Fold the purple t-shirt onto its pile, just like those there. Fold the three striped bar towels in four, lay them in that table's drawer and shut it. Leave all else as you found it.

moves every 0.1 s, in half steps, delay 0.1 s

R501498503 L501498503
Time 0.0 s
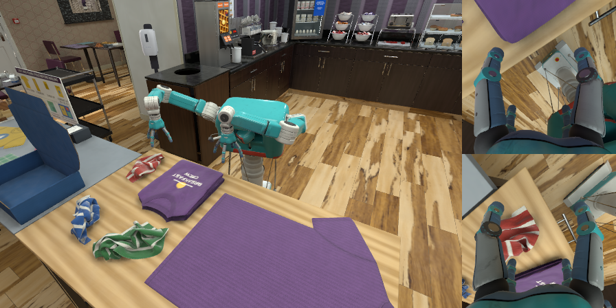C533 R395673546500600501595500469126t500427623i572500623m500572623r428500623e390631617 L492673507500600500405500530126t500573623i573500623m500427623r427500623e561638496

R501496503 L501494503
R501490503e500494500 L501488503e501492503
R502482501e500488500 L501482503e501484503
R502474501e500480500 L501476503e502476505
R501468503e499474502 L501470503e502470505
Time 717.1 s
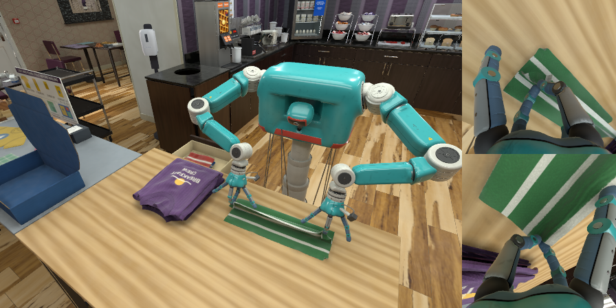C533 R497684429483593469455464418000t500496621i596500608m500508622r405500610e463612499 L581684390483593469455464418000t500505623i576500622m500493624r417500619e661617402

R492528486497500502500 L492524486e489510502
R494526490 L494522490
R497520495 L496518493
R501512497 L498514497
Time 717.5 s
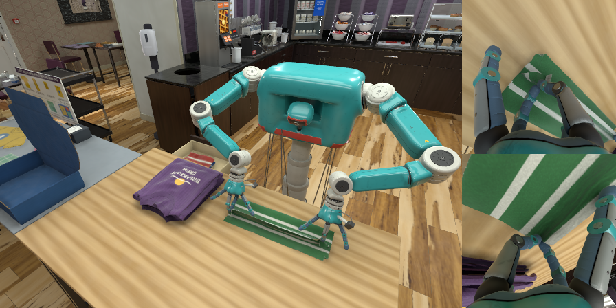C533 R496690426482593467455463419000t500496621i596500608m500508622r405500610e465615498 L580689387482593467456463419000t500505623i576500622m500493624r417500619e659619403

R499504498 L499506498
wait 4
R501498502
hold
R501502502 L499500498
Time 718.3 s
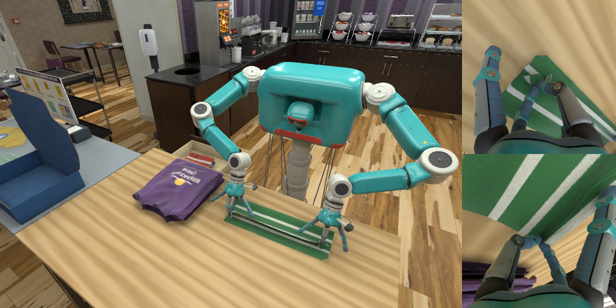C533 R496691426482593467455463419000t500496621i596500608m500508622r405500610e465616498 L579690386482593467456463419000t500505623i576500622m500493624r417500619e658620403

R500506500 L499506494
R499508498 L498508492
R499508498 L498508492
R498510501 L497508495
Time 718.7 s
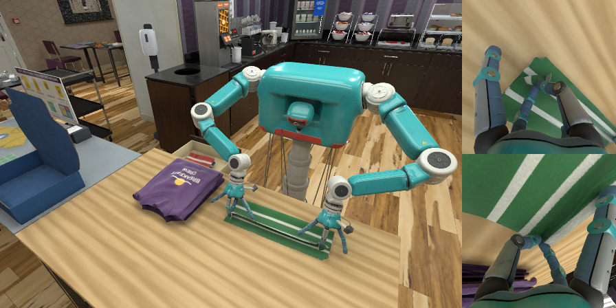C533 R496692425482593467455463419000t500496621i596500608m500508622r405500610e466617498 L579692385482593467456463419000t500505623i576500622m500493624r417500619e658621403

R498510501 L497506495498502501500
R500504500 L498504497
hold
hold
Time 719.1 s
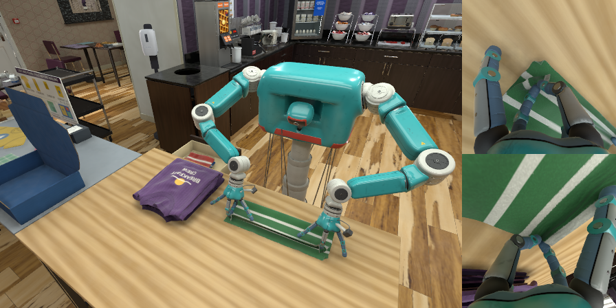C533 R495694425482593467455463419000t500496621i596500608m500508622r405500610e466618498 L578694384481593467455462419000t500505623i576500622m500493624r417500619e657622403

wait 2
R500498500t500485502m500510501 L500496500t500479484i501500499m500531474r497500498
Rt500479502m500515501 Lt500492493i509500495m500515488r496500497
Lt500508499i515500491m500495498r492500494
R501496502t500494501m500507501 L500496500t500514500i515500491m500487500r487500490
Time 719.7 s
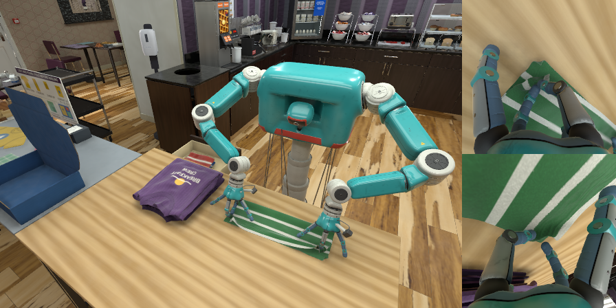C533 R495695425482593467455463419028t500478623i596500608m500519623r405500610e466618498 L578694384481593467455462419000t500507622i583500618m500494622r416500618e657622403

R500494500t500502500m500501500 L500494500t500515501i511500492m500484501
L500494500501498497500t500509501i508500494m500488502
Lt500503500m500495500r497500497
Rm500499500 L500496500500500500500m500499500r499500499
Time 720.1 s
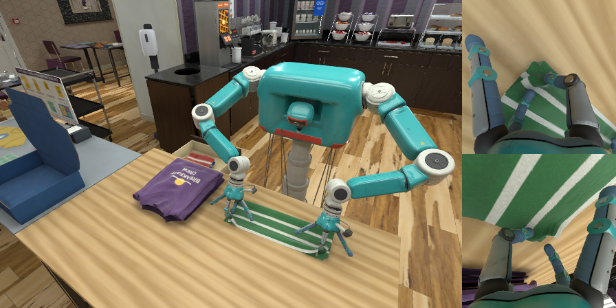C533 R495694425482593467455463419027t500480623i596500608m500521623r405500610e466618497 L578693383483593467455463419028t500521623i594500611m500480623r405500609e656621403

R500496500 Lt500499500i503500497r499500499
Li502500498
R501496502499500498500 Li502500498
hold
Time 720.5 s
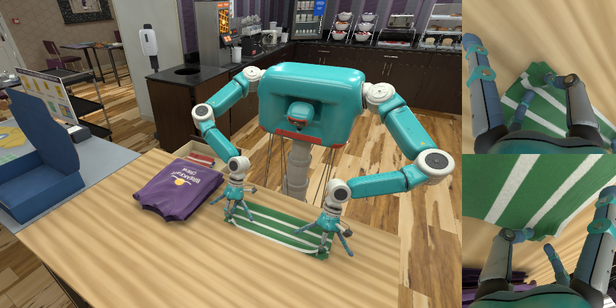C533 R495694425482593467455463419027t500480623i596500608m500520623r405500610e466617498 L578693383482593467455463419027t500520623i594500610m500480623r404500609e656621403

hold
hold
R499476498502502499500t500492500m500508500 L500476500502500499500
R500452496505506497500 L498456497503500498500
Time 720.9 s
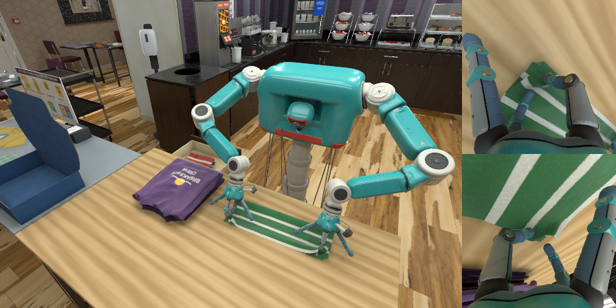C533 R495692425483593468454463419030t500478623i596500608m500521623r405500610e466617498 L578692383483593468455463419027t500520623i594500610m500480623r404500609e656620403

R503438494506508494500m500507500 L497440495505500497500
R506440494507510491500 L501438495507500496500
R510452494507520491500t500499500e504488491 L505444497507498496500
R518466494506528490500 L509454499508496498500
